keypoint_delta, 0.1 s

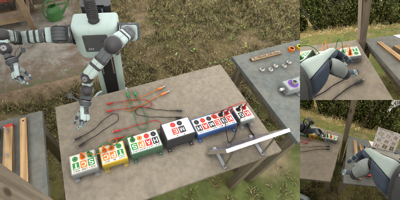R -675 984 841, 53 85 -2, -4 0 -100, 14, tips 12 21 104, 13 58 105, 6 36 62, -8 34 55. L -400 1097 621, -60 71 -36, -52 0 85, 14, tips 13 -20 104, 13 -58 105, 6 -37 62, -9 -34 55. Base. Camera 1238, 0 81 58, 100 0 0

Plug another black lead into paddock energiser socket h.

R502499500499501504499501495t500500500i500500500m500500500r500500500 L502508500502501496497501504t500500500i500500500m499500500r500500500 B500500500
